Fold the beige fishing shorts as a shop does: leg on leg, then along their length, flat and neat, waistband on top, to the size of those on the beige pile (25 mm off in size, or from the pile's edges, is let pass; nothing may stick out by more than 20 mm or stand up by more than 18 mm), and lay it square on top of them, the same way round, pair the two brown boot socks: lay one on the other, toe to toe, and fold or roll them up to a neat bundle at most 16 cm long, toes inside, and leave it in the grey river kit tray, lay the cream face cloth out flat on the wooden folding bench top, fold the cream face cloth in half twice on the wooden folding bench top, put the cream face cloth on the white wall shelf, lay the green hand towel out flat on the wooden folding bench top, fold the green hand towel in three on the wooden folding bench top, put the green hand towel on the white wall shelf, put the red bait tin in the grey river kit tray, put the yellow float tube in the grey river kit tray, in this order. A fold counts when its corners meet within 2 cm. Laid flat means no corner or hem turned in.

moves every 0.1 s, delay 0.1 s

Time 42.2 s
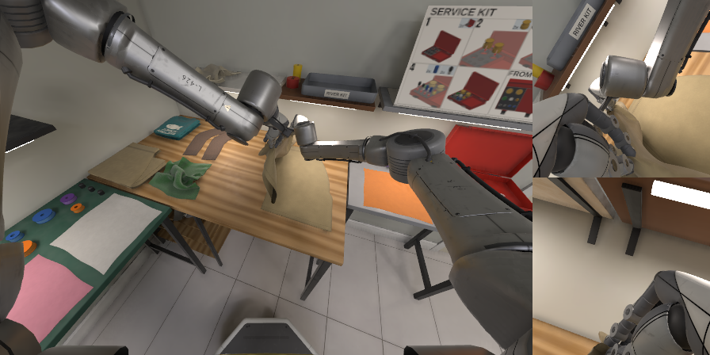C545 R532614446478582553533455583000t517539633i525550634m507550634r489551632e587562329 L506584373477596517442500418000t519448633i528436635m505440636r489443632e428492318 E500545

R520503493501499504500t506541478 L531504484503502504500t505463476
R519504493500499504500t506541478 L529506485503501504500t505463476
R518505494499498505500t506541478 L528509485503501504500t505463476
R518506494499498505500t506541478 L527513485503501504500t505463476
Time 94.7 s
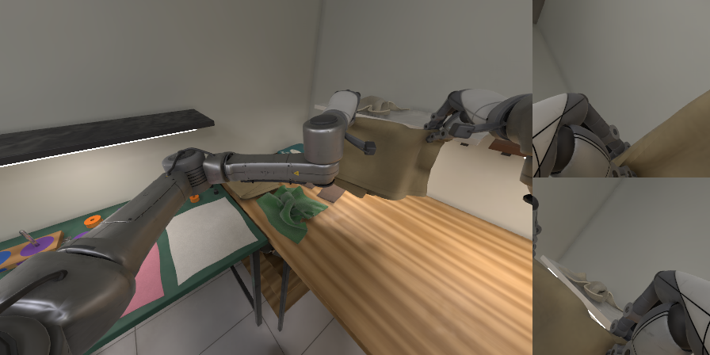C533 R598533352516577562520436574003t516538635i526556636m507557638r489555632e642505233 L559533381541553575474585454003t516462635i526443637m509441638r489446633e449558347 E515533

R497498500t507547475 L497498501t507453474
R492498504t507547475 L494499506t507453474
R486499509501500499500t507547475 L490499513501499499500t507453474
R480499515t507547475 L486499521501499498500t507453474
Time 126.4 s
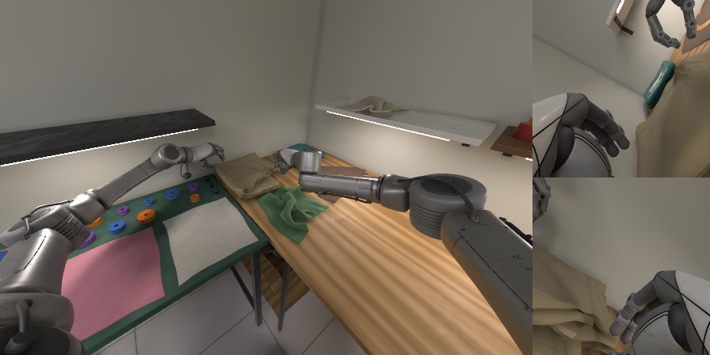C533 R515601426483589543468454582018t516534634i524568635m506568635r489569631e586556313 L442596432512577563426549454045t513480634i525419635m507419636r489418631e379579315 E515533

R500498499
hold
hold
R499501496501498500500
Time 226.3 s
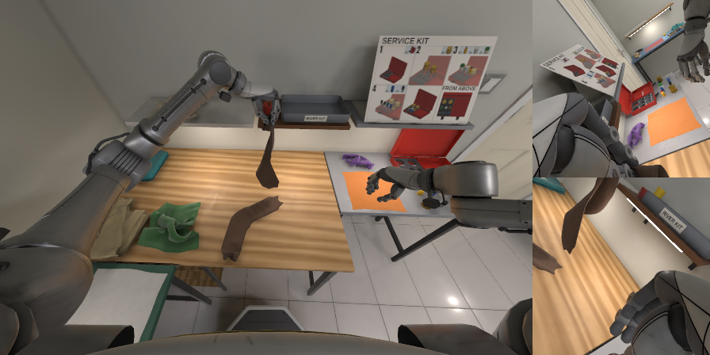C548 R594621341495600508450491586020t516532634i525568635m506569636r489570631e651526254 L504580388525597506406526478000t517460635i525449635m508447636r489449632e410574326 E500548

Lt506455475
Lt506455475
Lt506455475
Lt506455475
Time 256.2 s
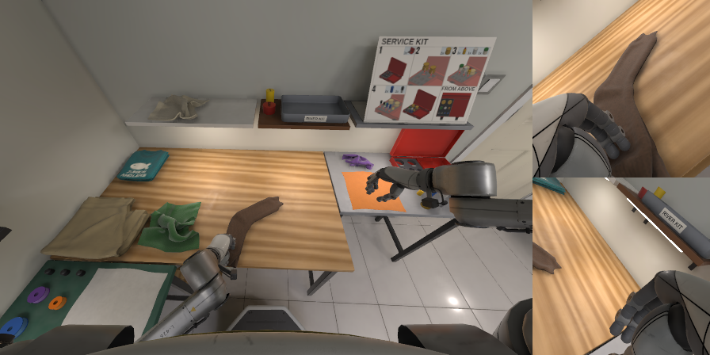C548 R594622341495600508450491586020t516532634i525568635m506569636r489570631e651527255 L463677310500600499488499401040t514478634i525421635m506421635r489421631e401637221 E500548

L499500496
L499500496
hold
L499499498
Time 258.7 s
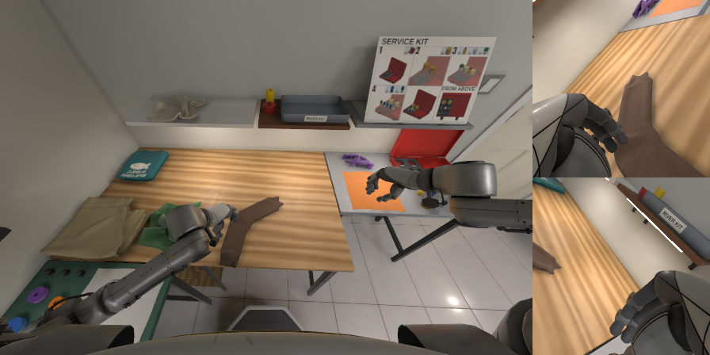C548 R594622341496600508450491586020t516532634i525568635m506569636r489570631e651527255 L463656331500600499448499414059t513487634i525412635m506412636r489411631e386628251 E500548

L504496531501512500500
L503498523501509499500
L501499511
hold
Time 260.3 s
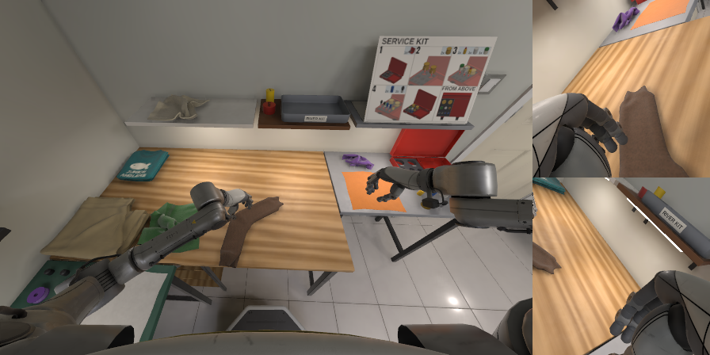C548 R594622341495600508450491586020t516532634i525568635m506569636r489570631e651527254 L474663349500600499435499424059t513487634i525412635m506412636r489411631e392625272 E500548

L509514505
L505514503
L502513501
L501513500
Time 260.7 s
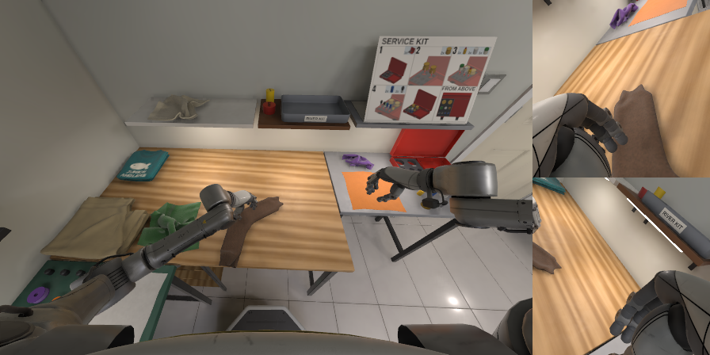C548 R594622341495600508450491586020t516532634i525568635m506569636r489570631e651527254 L478670352500600499435499424059t513487634i525412635m506412636r489411631e398628274 E500548

L501513500
L501513500
L500511499
L499508499
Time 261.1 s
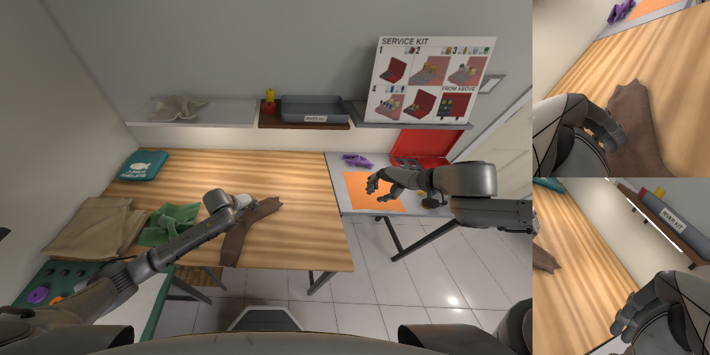C548 R594622341495600508450491586020t516532634i525568635m506569636r489570631e651527254 L479675352500600499435499424059t513487634i525412635m506412636r489411631e399629273 E500548

L499505499
L499503500
hold
hold
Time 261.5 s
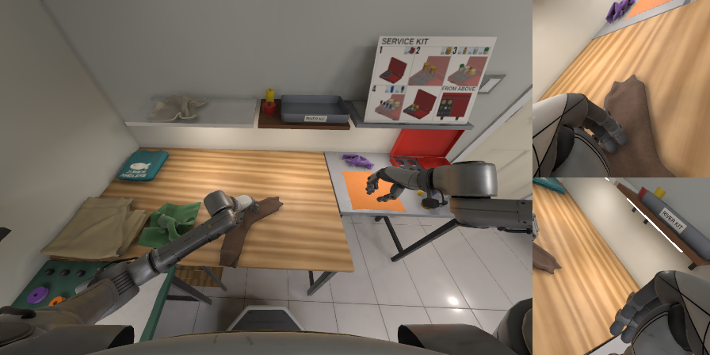C548 R594622341495600508450491586020t516532634i525568635m506569636r489570631e651527254 L479677352500600500435500424059t513487634i525412635m506412635r489411631e400630272 E500548

hold
Lt501495500i500503500m500504500r500504500
Lt501494500i500505500m500505500r500505500
Li500505500m500505500r500505500
Lt501496500i500505500m500505500r500505500
Lt501497500i500505500m500505500r500505500
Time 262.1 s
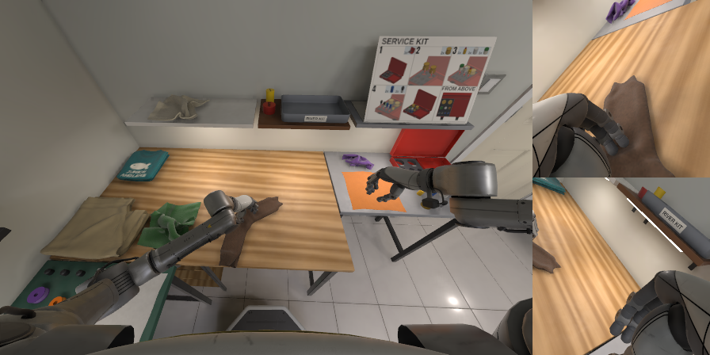C548 R594622341495600508450491586020t516532634i525568635m506569636r489570631e651527254 L479677352500600500435500424049t513481634i525416635m506417635r489416631e400630272 E500548

Lt500497500i500505500m500505500r500505500
Lt500497500i500505500m500505500r500505500
Lt500497500i500505500m500505500r500505500
Lt501497500i500505500m500505500r500505500
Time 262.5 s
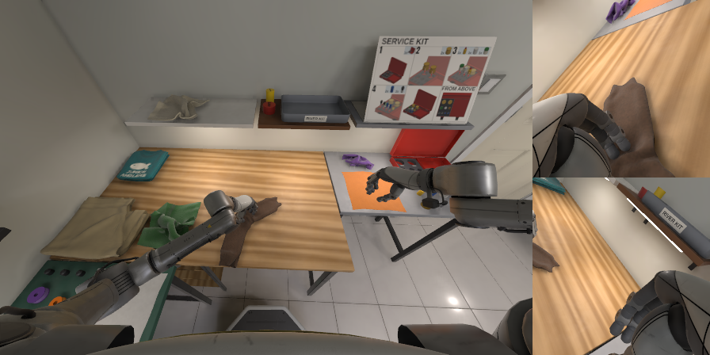C548 R594622341495600508450491586020t516532634i525568635m506569636r489570631e651527254 L479677352500600500435500424039t514478634i525422635m506423635r489423631e400630272 E500548

Lt501496500i500505500m500505500r500505500
Li500505500m500505500r500505500
Lt501496500i500505500m500505500r500505500
Lt501496500i500505500m500505500r500505500
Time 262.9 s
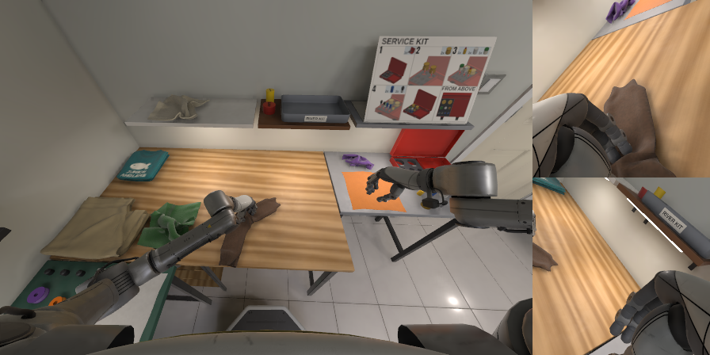C548 R594622341495600508450491586020t516532634i525568635m506569636r489570631e651527254 L479677352500600500435500424030t514475634i525428635m506429636r489429631e400630272 E500548

Li500505500m500505500r500505500
Lt501496500i500505500m500505500r500506500
Lt501496501i500506500m500506500r500506500
Lt501496501i500506500m500506500r500506500
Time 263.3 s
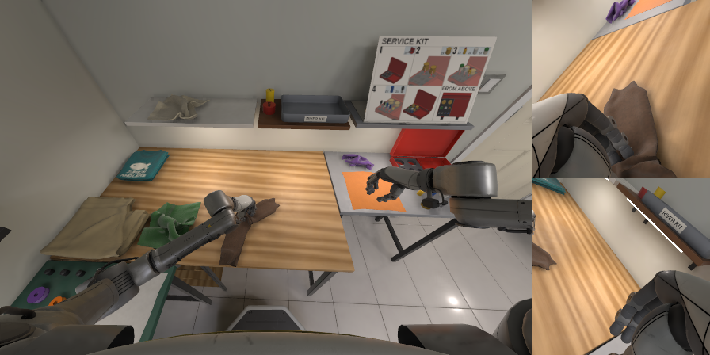C548 R594622341495600508450491586020t516532634i525568635m506569636r489570631e651527254 L479677352500600500435500424020t515471634i525434636m506435636r489436632e400630272 E500548

Lt501495500i500506500m500506500r500506500
Lt501493500i500506500m500506500r500506500
Lt501493499i500506499m500506499r500506500
Lt501493499i500507499m500506499r500506499
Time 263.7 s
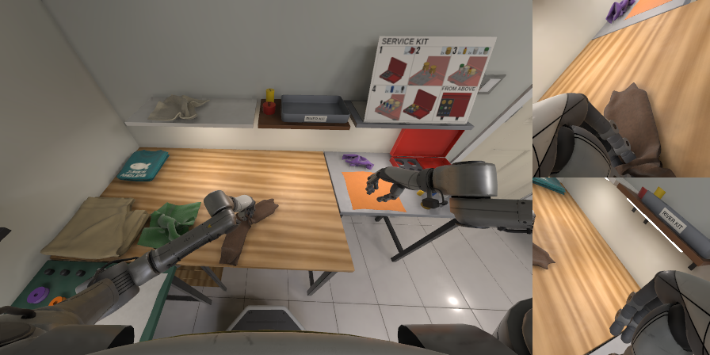C548 R594622341495600508450491586020t516532634i525568635m506569636r489570631e651527254 L479677352500600500435500424008t516466635i525441636m506442636r489443632e400630272 E500548

Lt501493499i500506499m500506499r500505499
Li500506499
Lt501488497i498506498m500504498
Lt503471489i495515494m499509495
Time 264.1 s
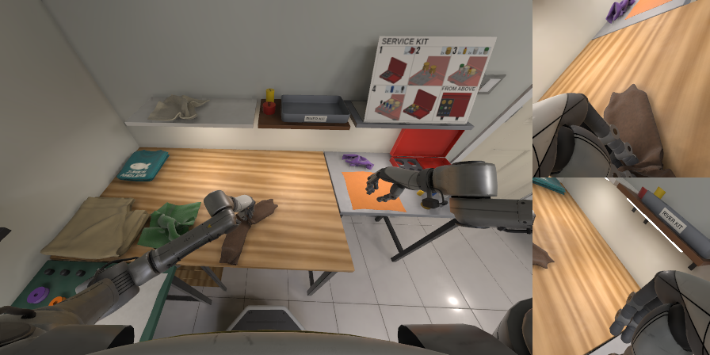C548 R594622341495600508450491586020t516532634i525568635m506569636r489570631e651527254 L479677352500600500435500424003t516465635i526446636m507445636r489448631e400630272 E500548

Lt506456478i493523488m499514492
Lt507454475i494526486m498515491
Lt506455475m500515492
Lt506455475
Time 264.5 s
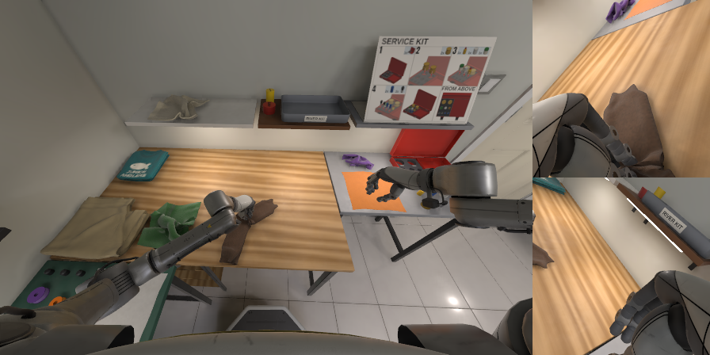C548 R594622341495600508450491586020t516532634i525568635m506569636r489570631e651527254 L479677352500600500435500424000t517461634i525446636m506446636r489449631e400630272 E500548

Lt506455475
Lt506455475m498516491
Lt506455475
Lt506455475
Lt506455475
Lt506455475
Lt506455475
Lt506455475
Lt506455475
Lt506455475
Lt506455475
Lt506455475
Lt506455475
Lt506455475
Lt506455475
Lt506455475
Lt506455475
Lt506455475
Lt506455475
Lt506455475
Lt506455475
Lt506455475
Lt506455475
Lt506455475
Lt506455475
Lt506455475
L500498499t506455475
L500495499t506455475
L499491499t506455475
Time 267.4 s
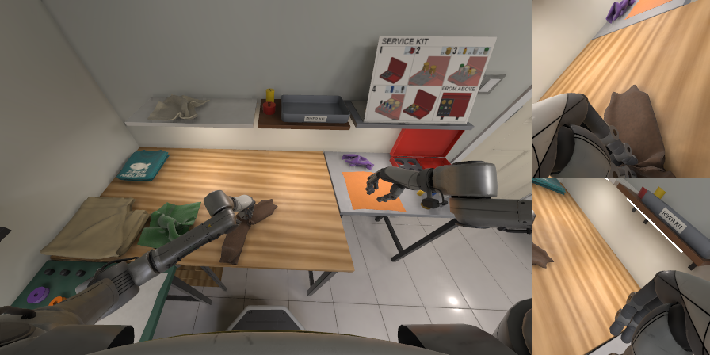C548 R594622341495600508450491586020t516532634i525568635m506569636r489570631e651527254 L479677352500600500435500424000t517461634i525446636m507446636r489449631e400630272 E500548

L498487499t506456476
L499485499t506456476
L499484499t506456476i492526486
L499484499t506456476
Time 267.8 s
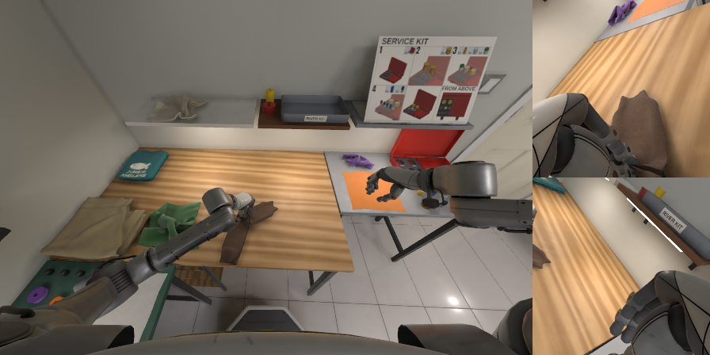C548 R594622341495600508450491586020t516532634i525568635m506569636r489570631e651527254 L479673352500600500435500424000t517459634i525446636m508446636r489449631e399629273 E500548

L499484499t506456476
L499484499t506456475
L499485499t506456475
L499486499t506456475
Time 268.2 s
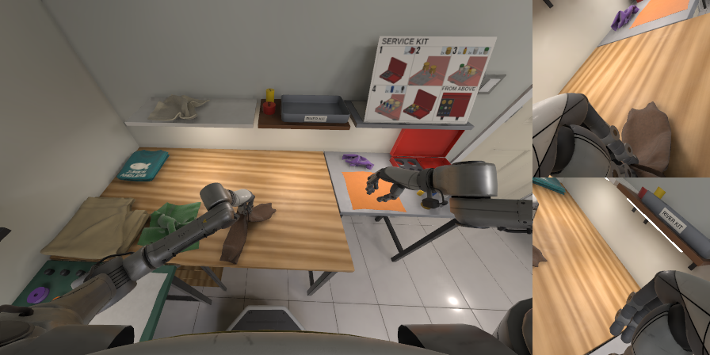C548 R594622341495600508450491586020t516532634i525568635m506569636r489570631e651527254 L479666352500600500435500424000t517459634i526446636m508446637r489449631e398627275 E500548

L499489499t506456475
L499492499t506456475
Lt506456475
Lt506456475
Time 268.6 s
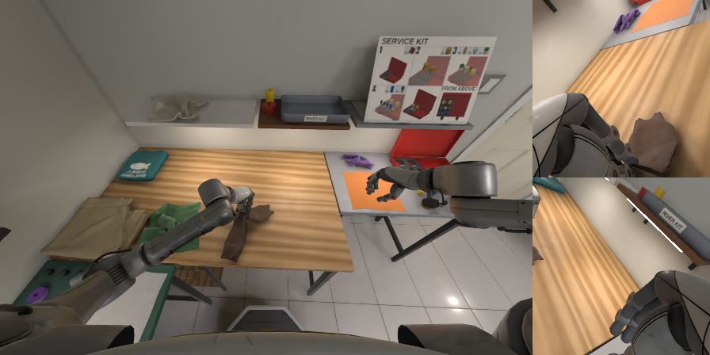C548 R594622341495600508450491586020t516532634i525568635m506569636r489570631e651527254 L479662352500600500435500424000t517459634i526446636m508446637r489449631e397626276 E500548

Lt506456475
Lt506456475
L499496499t506456475
L498490499t506456475
L498483498501499499500t506456475
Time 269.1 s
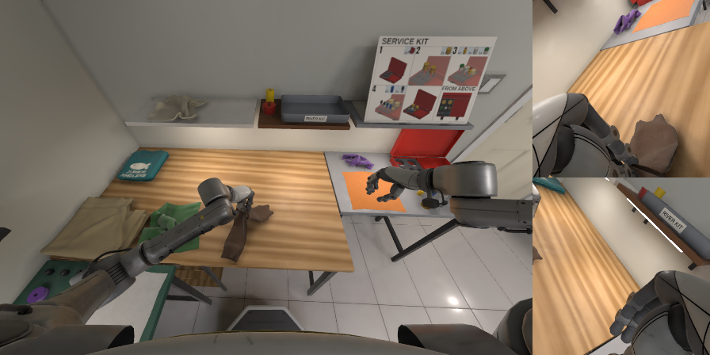C548 R594622341495600508450491586020t516532634i525568635m506569636r489570631e651527254 L479660352500600500435500424000t517459634i526446636m508446637r489449631e397626277 E500548

L497476497502499499500t506456475
L497472497502499499500t506456475
L498470497501499498500t506456475
L499470496501498498500t506456475
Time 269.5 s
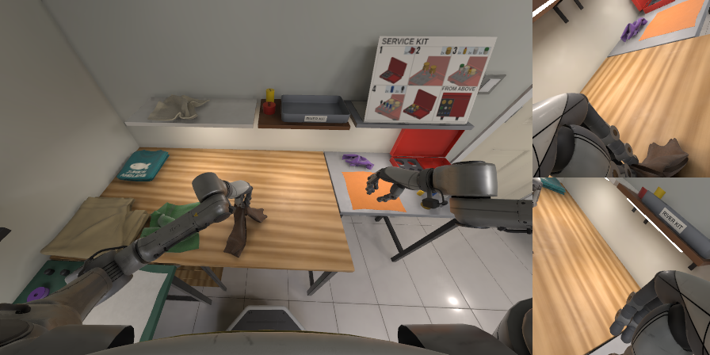C548 R594622341495600508450491586020t516532634i525568635m506569636r489570631e651527254 L478650351502600502436503423000t517459634i526446636m508446637r489449631e395624278 E500548

L498470496t506456475
L498471495502498499500t506456475
L499471494502496499500t506456475
L501471493502495498500t506456475
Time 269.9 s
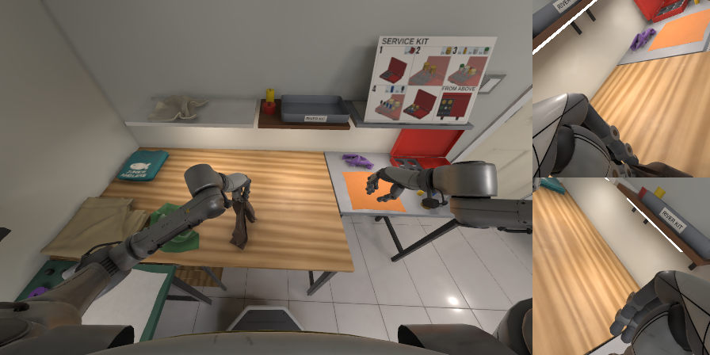C548 R594622341495600508450491586020t516532634i525568635m506569636r489570631e651527254 L478638350504600505438506421000t517459634i526446636m508446637r489449631e394622280 E500548

L502471493503494498500t506456475
L504472492503494498500t506456475
L505472490503494498500t506456475
L505475491502494498500t506456475
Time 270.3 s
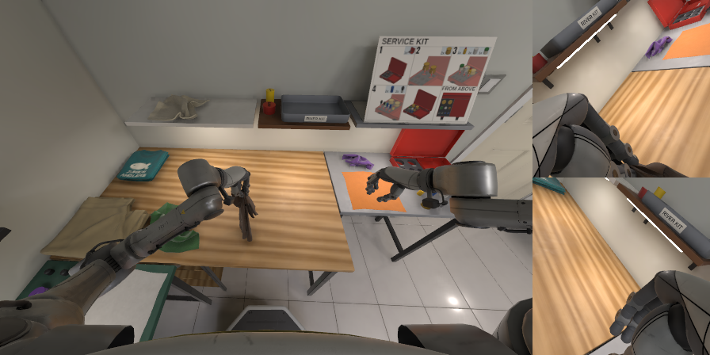C548 R594622341495600508450491586020t516532634i525568635m506569636r489570631e651527254 L479626347506599509446511417000t517459634i526446636m508446637r489449631e396622282 E500548

L504481492502495499500t506456475
L502488495t506456475
L500494497t506456475
Lt506456475
